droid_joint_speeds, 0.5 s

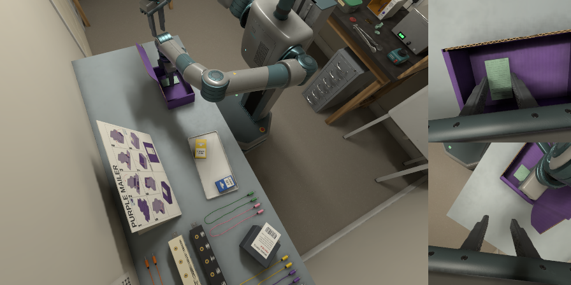R joints 117 57 -95 113 -70 100 -56, 514 -323 212, 0 0 -100, 92 40 0, 50. L joints 96 -6 -99 81 -82 81 -100, 546 -174 18, 0 0 -100, 11 99 0, 49. Torso joints 590. Base. Camera 815 545 960, -28 -27 -92, -85 52 11

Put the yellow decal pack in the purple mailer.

[0.00, 0.00, 0.00, 0.00, 0.00, 0.00, 0.00, 0.61, 0.06, 0.00, 0.05, -0.01, 0.05, 0.05, -0.01, 0.50, 0.001, 0.000, 0.000, 0.000]
